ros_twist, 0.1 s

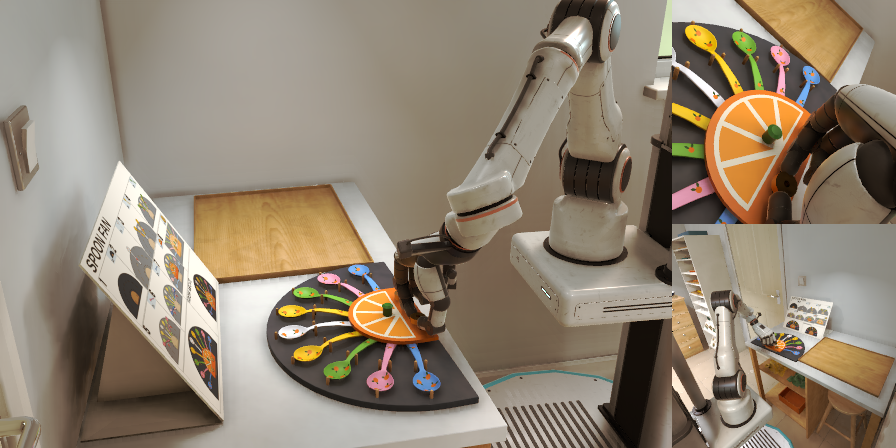R 493 296 27, 1 1 -100, 25 -97 0, 8, tips 24 44 154, 26 85 156, 9 62 101, -14 58 90, -30 56 81. Base. Camera 732 1252 627, -10 -91 -39, -99 12 -2

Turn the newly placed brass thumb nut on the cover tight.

twist: {linear: {x: 0.000, y: 0.000, z: 0.000}, angular: {x: -0.01, y: 0.01, z: -1.05}}
gripper: {position: 0.000}
thumb: {thumb_x: 0.002, thumb_y: 0.012, thumb_z: -0.004}
index: {index_x: 0.002, index_y: -0.020, index_z: 0.000}
middle: {middle_x: 0.000, middle_y: 0.000, middle_z: -0.013}
ring: {ring_x: 0.000, ring_y: -0.001, ring_z: -0.017}
little: {little_x: 0.001, little_y: 0.002, little_z: -0.017}
cmd_vel: {linear: {x: 0.000, y: 0.000}, angular: {z: 0.00}}
